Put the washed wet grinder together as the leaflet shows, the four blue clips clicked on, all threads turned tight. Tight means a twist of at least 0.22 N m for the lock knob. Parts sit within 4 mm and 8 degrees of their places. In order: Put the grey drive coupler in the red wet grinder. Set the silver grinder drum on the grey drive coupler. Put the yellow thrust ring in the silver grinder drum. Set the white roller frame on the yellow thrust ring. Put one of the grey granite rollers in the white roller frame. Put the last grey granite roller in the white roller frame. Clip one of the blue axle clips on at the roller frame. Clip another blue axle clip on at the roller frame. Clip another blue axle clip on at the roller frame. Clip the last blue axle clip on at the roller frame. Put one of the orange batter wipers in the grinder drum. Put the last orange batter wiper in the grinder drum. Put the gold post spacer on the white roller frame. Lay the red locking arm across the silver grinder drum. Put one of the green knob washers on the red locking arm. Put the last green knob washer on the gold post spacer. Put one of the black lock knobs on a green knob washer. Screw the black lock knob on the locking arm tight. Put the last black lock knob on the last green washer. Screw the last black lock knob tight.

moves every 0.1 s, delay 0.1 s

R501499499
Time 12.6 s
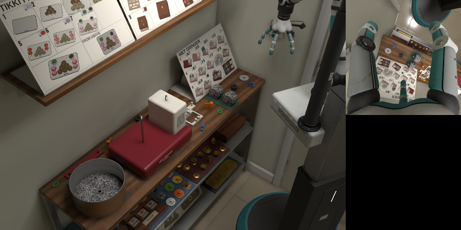C542 R636770682500600500407500463158t500410647i585472647m553573647r447573647l415472647e661654599

R501501499
R501506499e500507500
R502512499e500514499
R502518499e500519499
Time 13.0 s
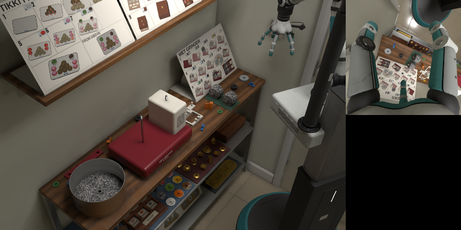C542 R636773682500600500407500463158t500410647i585472647m553573647r447573647l415472647e660655600

R501522500e500521501
R501525500e499522503
R501523499e500521501
R501520499e500520499
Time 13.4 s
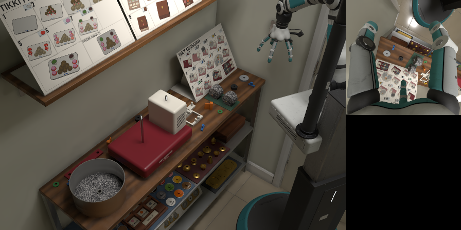C542 R636781683500600500407500463158t500410647i585472647m553573647r447573647l415472647e660664600

R501519499e500520499
R501519499e500520500
R501519499e500520500
R502519499e500520499
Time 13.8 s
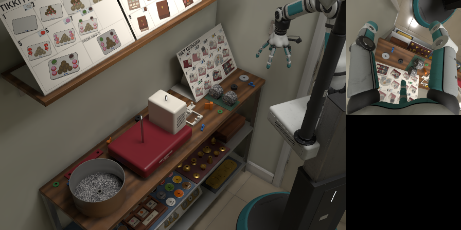C542 R636792682500600500407500463158t500410647i585472647m553573647r447573647l415472647e660673600

R502520499e500520500
R501519499e500520500
R501518499e500520499
R501519499e500520499
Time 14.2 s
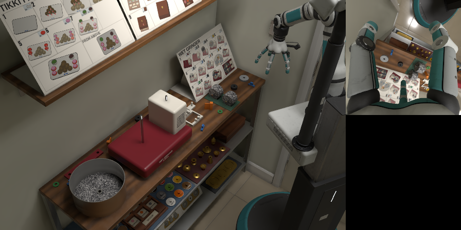C542 R636800682500600500407500463158t500410647i585472647m553573647r447573647l415472647e660682600

R501519499e500520500
R501515499e501519498
R501509499e501516496
hold
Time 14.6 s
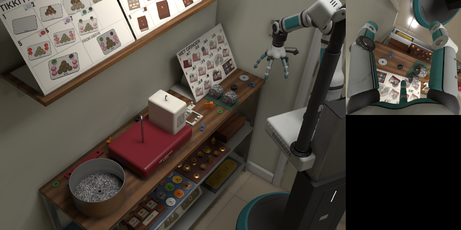C542 R636808682500600500407500463158t500410647i585472647m553573647r447573647l415472647e660691600

hold
hold
hold
hold
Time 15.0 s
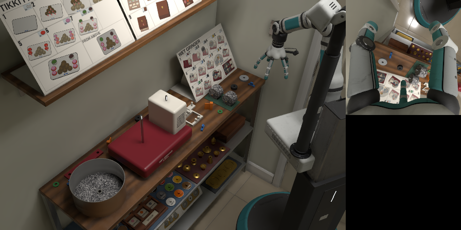C542 R636809682500600500407500463158t500410647i585472647m553573647r447573647l415472647e661693599

hold
B499505500
B498512500
B496520500
B495528500
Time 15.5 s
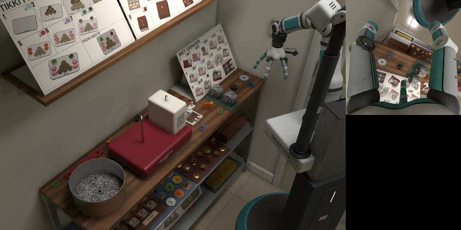C542 R635809682500600500407500463158t500410647i585472647m553573647r447573647l415472647e659693598

B494535500
B493541500
B492546501
B491550501
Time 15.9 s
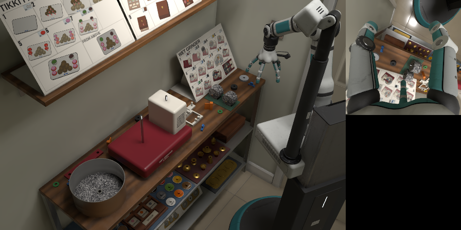C542 R621809673500600500407500463158t500410647i585472647m553573647r447573647l415472647e646693590

B490554500
B489557500
B489558500
B489559500
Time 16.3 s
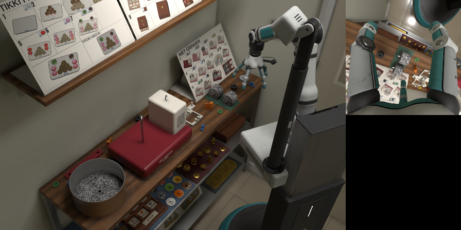C542 R601809660500600500407500463158t500410647i585472647m553573647r447573647l415472647e626693577

B490558500
B490556501
B490553501
B491549500
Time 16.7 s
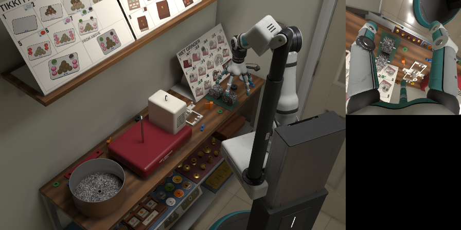C542 R578809646500600500407500463158t500410647i585472647m553573647r447573647l415472647e603693564

B492544500
B493539500
B494533500
R502500500 B496525500
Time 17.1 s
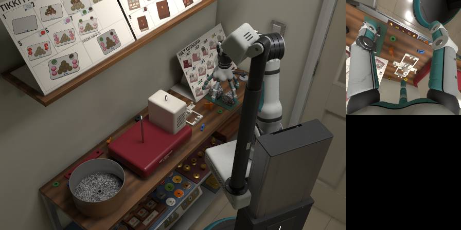C542 R561809636500600500407500463158t500410647i585472647m553573647r447573647l415472647e586693553

B497517500
B498509500
hold
hold
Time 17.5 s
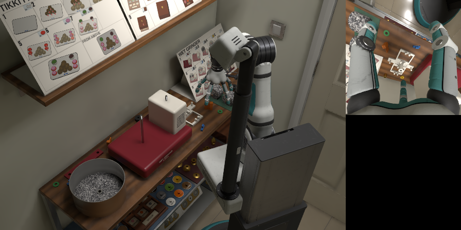C542 R554809631500600500407500463158t500410647i585472647m553573647r447573647l415472647e579693548

hold
hold
hold
Rt500515506i493503503m495494503r505494503l507503503
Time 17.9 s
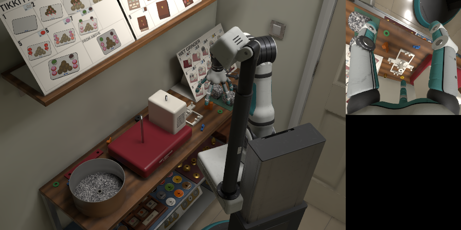C542 R555809631500600500407500463158t500410647i585472647m553573647r447573647l415472647e579693548

Rt500547510i479509508m487482508r514482508l521510508
Rt500577503i458517510m473463510r529464510l542519510
Rt500592480i448521505m467456506r534457506l551522505
Rt500569473i463515502m476468502r525469502l537516502
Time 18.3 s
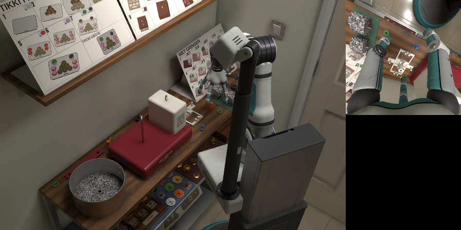C542 R554809631500600500407500463106t500456657i567480654m541556654r460557654l433481654e579693548

Rt500536479l519508499
hold
Rt500500501i495501497m497496497r503496497l505501497
Rt500491508i492500487m496493487r503493487l513501486
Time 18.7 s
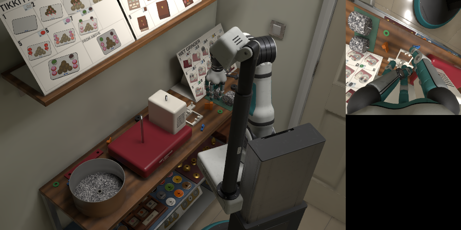C542 R554809631500600500407500463041t500523632i531495656m518526656r484527656l468496656e579693548

Rt500487509i493498469m497495469r502494469l507497469
Rt500484510i501496459m502501459r497500459l499494458
Ri503497468m502503467r498502467l494495470
Rt500492505i506497486m501505484r498504483l493496486
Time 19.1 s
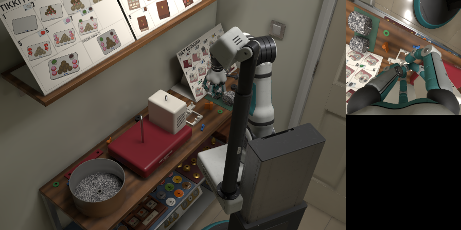C542 R554809631500600500407500463022t500516637i518495634m513516635r487517636l483497633e579693548

Rt500493504i504498494m502504497r497504497l495498497
Ri504499497m502503497r498503497l497499497
Rt500490504i494502502r504495502l506502502
Rt500488504i494502502r504495502l506502502
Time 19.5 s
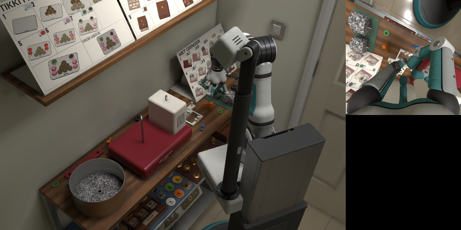C542 R554809631500600500407500463020t500502646i525492609m515521611r484521611l475492611e579693548

Rt500487504i496501503r502497503
Rt500487503i500500504r500500504l501500504
Rt500487503i501500505r499501505l500500504
Rt500487502i501500505r499501505l500500504
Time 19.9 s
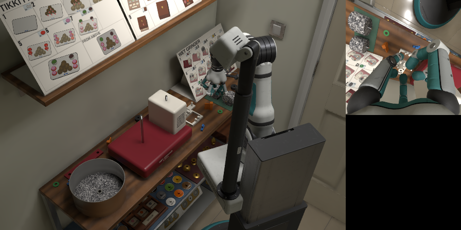C542 R554809631500600500407500463025t500487651i520494613m516522608r487517614l480494614e579693548

Rt500487502i502499505r499501505l499500504
Rt500487501i502499505r499501505l499500504
Rt500487500i502499505r499502505l499500505
Rt500487500i502499505r499502505l498499504
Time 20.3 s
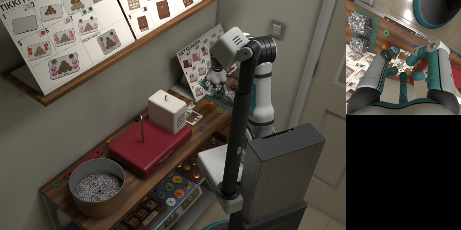C542 R554809631500600500407500463036t500472653i521493619m516522608r486519620l480493619e579693548

Rt500487499i502499504r499502504l498499504
Rt500487499i502499504r498502504l498499504
Rt500488498i502500504r498502504l498499504
Rt500491498i502500504r498502504l498499504
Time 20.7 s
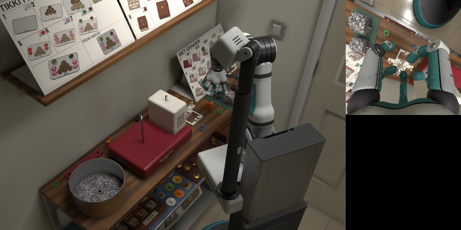C542 R554809631500600500407500463050t500454653i524492626m516522608r485521627l477493625e579693548

Rt500497498i503499504r499502504l498499504
R502499499t500502498i503499504r499502504l498500504
R503498499t500505498i503499504r498503504l498500504
Rt500506497i503499504r498503504l497499504
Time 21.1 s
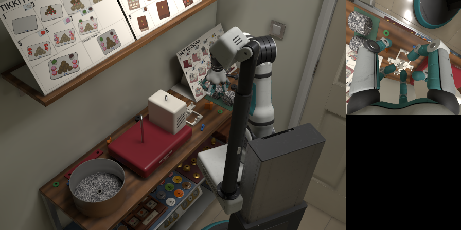C542 R555809631500600500407500463057t500447650i527491631m516522608r483524632l475491630e579693548

R501499499t500506497i503499504r498503504l497499504
Ri503499504r498503504l497499504
Ri503499504r498503504l497499504
R504501503i503499504r498503503l497499504
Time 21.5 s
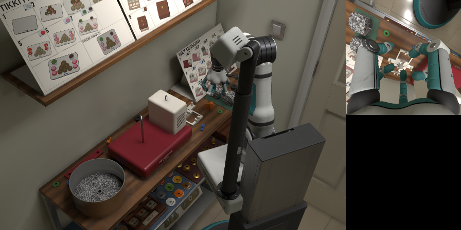C542 R555809631500600500407500463055t500455647i531490636m516522608r480527637l471491635e580693548

R509504511501500499500i504499503r498503503l497499504
R514507522503499498500i504499503r498503503l496499503
R520511533505499498500i504499503r498503503l496499503
R525514539506499497500i504499503r498503503l496499503
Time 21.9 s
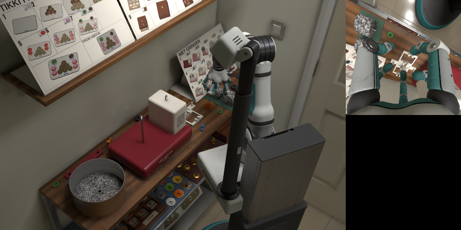C542 R557810635501600501407502462057t500455647i535489640m516522608r478531641l467489639e579694552

R527515542507498496500i504499503r497503503l496499503
R527514542508498495500i504499503r497504503l496499503
R527514542509498495500i504498503r497504503l496498503
R526514542509498495500i504498502l496498503
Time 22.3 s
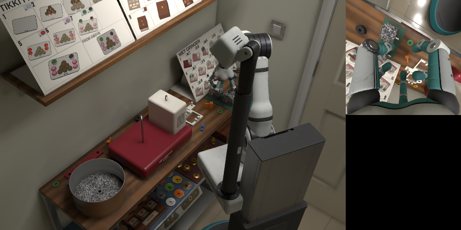C542 R568817653506599509409509461061t500455647i540487644m516522608r475535645l463488643e580699564

R526515542510498495500l497499502
R526515542511498495500
R526514542511497494500
R526514542510497494500
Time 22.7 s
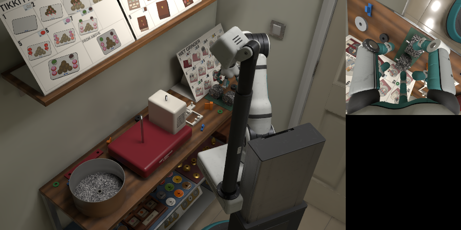C542 R580824675513596525411523460064t500455647i544485646m516522608r472538647l458486646e581706576

R526514542510498495500
R526515542511498495500
R526515542511498495500
R526514542510498496500
